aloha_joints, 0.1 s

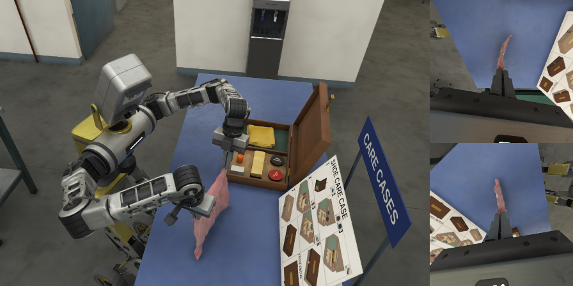R joints 122 41 -97 77 123 -101 -51, 473 -203 240, -2 25 -97, -100 -3 1, 2. L joints 114 18 -82 71 116 -98 -28, 468 23 241, 0 -25 -97, 100 2 -1, 2. Torso joints 281. Base. Camera 744 -717 1037, -30 69 -66, 91 42 3
[1.990, 0.308, -1.439, 1.248, 2.021, -1.714, -0.493, 0.02, 2.136, 0.720, -1.694, 1.338, 2.145, -1.764, -0.885, 0.02, 0.281, 0.000, 0.000, 0.000]

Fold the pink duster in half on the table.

[2.036, 0.229, -1.419, 1.045, 2.012, -1.805, -0.599, 0.05, 2.162, 0.626, -1.667, 1.168, 2.144, -1.842, -0.909, 0.00, 0.281, 0.000, 0.000, 0.000]
